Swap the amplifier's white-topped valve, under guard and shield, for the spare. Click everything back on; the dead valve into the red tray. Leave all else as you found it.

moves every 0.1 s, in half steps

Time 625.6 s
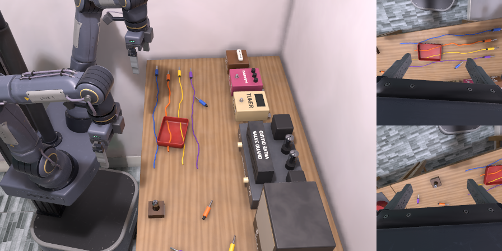C548 R446696402500600500519500598110e371657418 L460687486500600500519500598110e412660540

R498498501 L498498501
R498494501 L498494501
R498484501e500486500 L498484501e500486500
R496470502e499468498 L498472501e498468501
R498456501e499456498 L497458499e500456500
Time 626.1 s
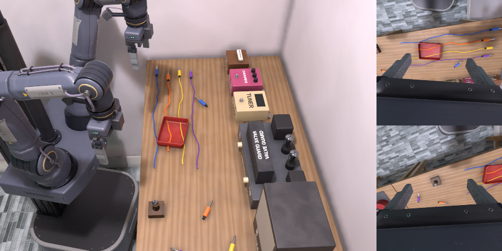C548 R446692403500600500519500598110e372653418 L460683486500600500519500598110e413657540

R498448501e504456503 L496448500e503456496
R497450499e502458504 L498448501e503458496
R497452499e502458504 L499450503e504458498
R498454501e501458502 L498454501e500458500
R498456501e500458500 L498458501e500458500
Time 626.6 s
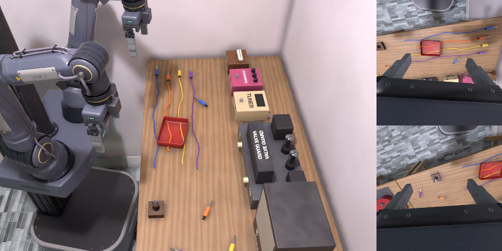C548 R446680402500600500519500598110e372642418 L460671486500600500519500598110e413646539

R498460501e500458500 L498460501e498458501
R498460501e500458500 L498460501e501458502
R496456502e500456500 L496456502e500456500
R496456502e500458500 L496456502e500458500
R497458499e500458500 L497458499e500458500
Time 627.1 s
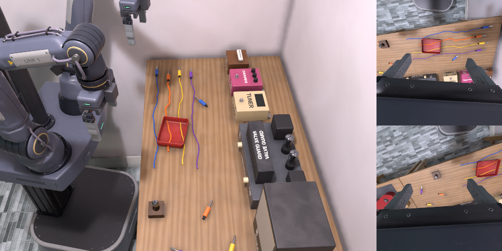C548 R446668403500600500519500598110e372631418 L459658486500600500519500598110e413634539

R497470499e496458497 L498470501e497458504
R498484501e496472497 L498484501e496472505
hold
hold
hold
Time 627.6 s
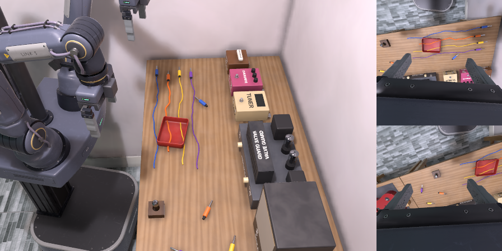C548 R446665403500600500519500598110e372625418 L460656486500600500519500598110e412629540

hold
hold
B504497503
B512489510
B523480519
B532472526
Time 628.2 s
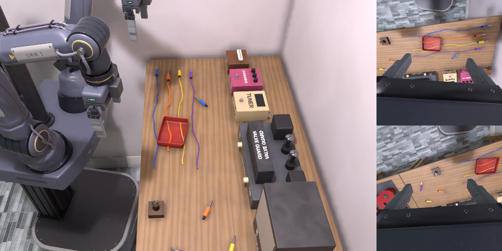C548 R450665402500600500517500599110e377625413 L461656485500600500517500599110e415629536

B540465533
B545462536
B548460539
B545462537
B541464534
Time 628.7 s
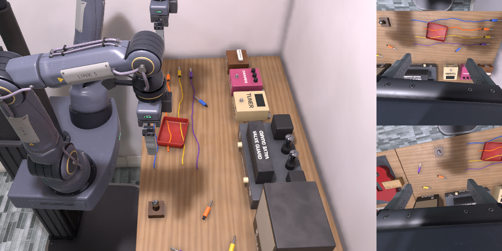C548 R479665390500600500505500600110e406625392 L480656474500600500504500600110e427629519

B533471527
B524479519
B513489511
hold
hold
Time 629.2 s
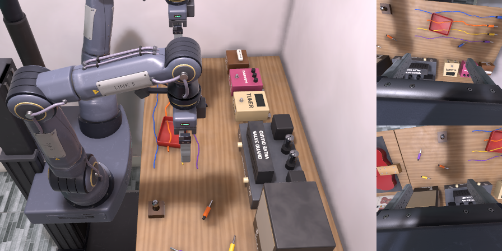C548 R496665385500600500497500600110e420625383 L491656469500600500497500600110e433629512

hold
hold
hold
hold
hold
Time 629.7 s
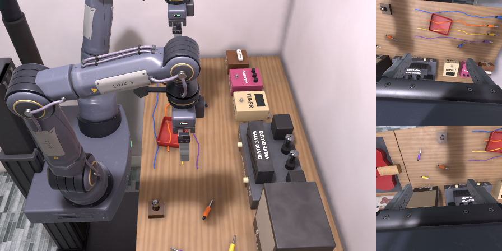C548 R496665385500600500497500600110e420625384 L491656469500600500497500600110e433629511

E501502
E511519
E529548
E548579
E558596
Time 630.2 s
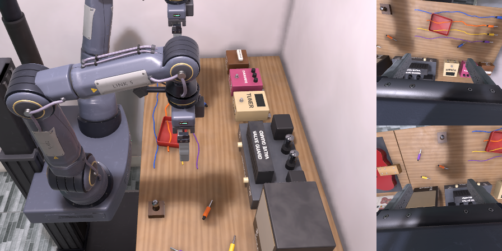C548 R496665385500600500497500600110e420625383 L491656469500600500497500600110e433629511

E555592
E539566
hold
hold
hold
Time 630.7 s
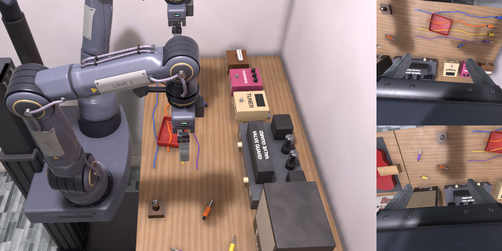C548 R496665385500600500497500600110e420625383 L491656469500600500497500600110e433629511

hold
hold
hold
L512510492500510500468
L529522483500520500500
L543532475500528500500
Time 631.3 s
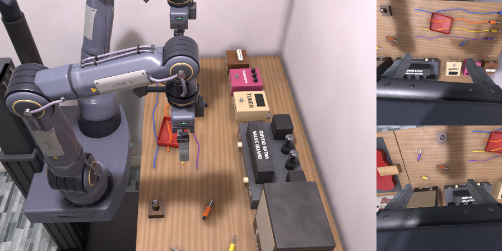C548 R496665385500600500497500600110e420625384 L493657468500600500501500600110e435629510

L549536471500536500500
L551538472500538500500
L551540470500538498500
L551540472500536498500
L553540470500538498500
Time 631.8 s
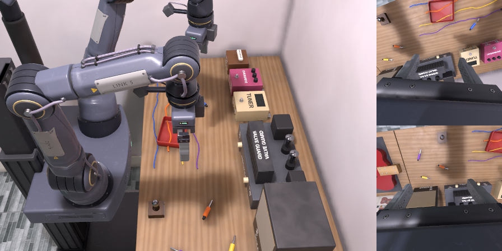C548 R496665385500600500497500600110e420625383 L506667461500600500533500594078e447632504

L553540470500538500500
L551540470500538500500
L553540470498538500500
L553540472498536498500
L551540472500536498500
